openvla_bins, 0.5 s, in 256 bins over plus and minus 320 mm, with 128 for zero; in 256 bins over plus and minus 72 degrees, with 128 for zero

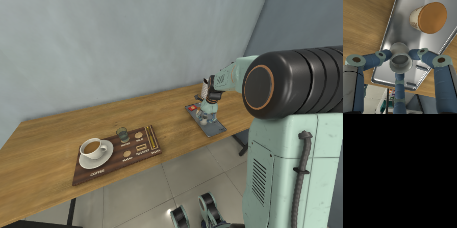R 206 26 703, 0 64 77, 97 -19 17, 34, tips 0 -25 146, 22 13 146, -21 12 145. Base. Head -22 43. Camera 550, 0 -73 -68

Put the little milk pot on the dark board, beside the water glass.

111 120 119 128 122 122 32 128 128 128 128 128 128 128 128 128 128 128 128 128 128
